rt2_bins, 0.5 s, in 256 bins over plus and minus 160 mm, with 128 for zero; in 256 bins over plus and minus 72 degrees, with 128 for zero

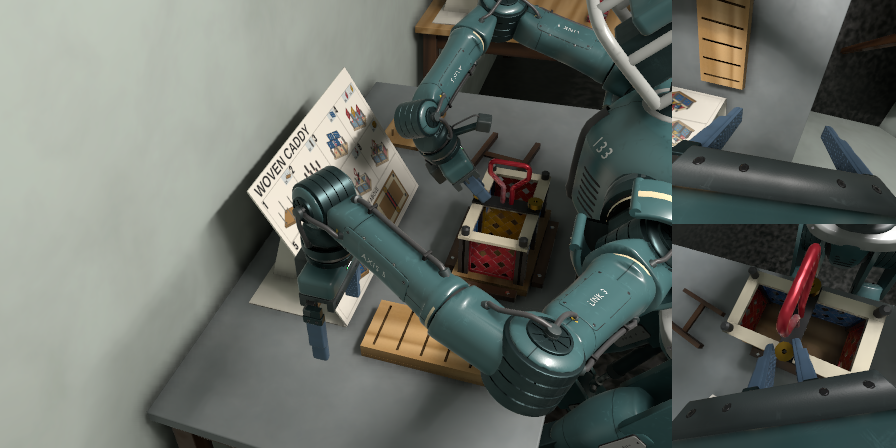R 319 -51 126, -47 -30 -83, -54 84 0, 24. L 418 399 214, 0 0 -100, 0 100 0, 110. Base. Camera 116 1028 954, 32 -70 -63, -93 -36 -8

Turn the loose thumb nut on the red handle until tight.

0 128 127 129 128 128 26 202 128 128 128 128 128 128 0 128 128 128
